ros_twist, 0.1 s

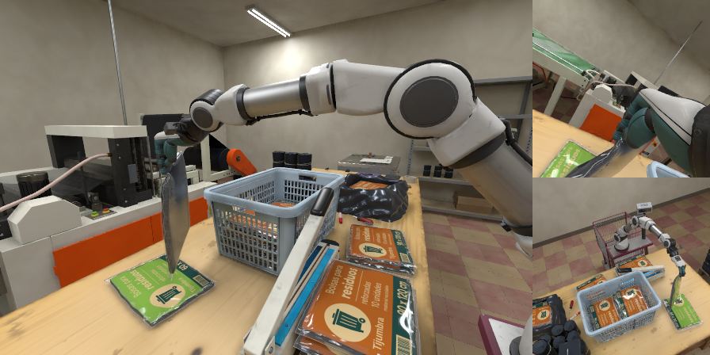R 1116 35 391, 39 0 -92, 91 -14 39, 0, tips 9 53 116, 19 33 118, 5 65 122, -13 67 122. Camera 563 427 514, 50 -84 -23, -86 -51 -1

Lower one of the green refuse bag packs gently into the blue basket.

twist: {linear: {x: 0.000, y: 0.000, z: 0.000}, angular: {x: 0.00, y: 0.00, z: 0.00}}
gripper: {position: 0.000}
thumb: {thumb_x: 0.000, thumb_y: 0.000, thumb_z: 0.000}
index: {index_x: 0.000, index_y: 0.000, index_z: 0.000}
middle: {middle_x: 0.000, middle_y: 0.000, middle_z: 0.000}
ring: {ring_x: 0.000, ring_y: 0.000, ring_z: 0.000}
